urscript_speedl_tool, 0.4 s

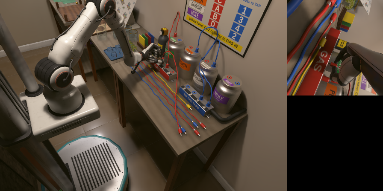R 166 783 1117, 95 31 3, -3 -2 100, 3, tips 25 49 154, 26 81 157, 9 64 89, -14 62 79, -31 60 71. Base. Camera 866, 2 72 69, 100 -2 0

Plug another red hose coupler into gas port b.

speedl(in_tool([0.012, -0.003, 0.004, 0.00, 0.00, 0.00]), a=5)
rq_move(255)
set_thumb([0.000, 0.000, 0.000])
set_index([0.002, 0.001, 0.000])
set_middle([0.000, 0.000, 0.003])
set_ring([0.000, 0.000, 0.000])
set_little([0.000, 0.000, 0.000])
set_base([0.000, 0.000, 0.000])
